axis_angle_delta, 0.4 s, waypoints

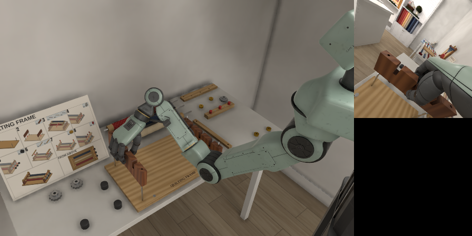R 651 112 987, 5 15 -99, 24 96 15, 17, tips 20 37 148, 27 73 150, 5 72 149, -16 70 145. Base. Camera 55 718 1871, 41 -66 -63, -83 -55 4

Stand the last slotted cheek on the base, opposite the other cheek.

position: 0.1 0.2 -0.7; rotation: -0.70 0.71 0.08 2.9; gripper: 0.2; thumb: 0.0 2.0 -0.6; index: -0.1 -1.3 -0.4; middle: 0.1 -0.4 -0.1; ring: 0.1 -0.2 -0.1
base: 0.0 0.0 0.0
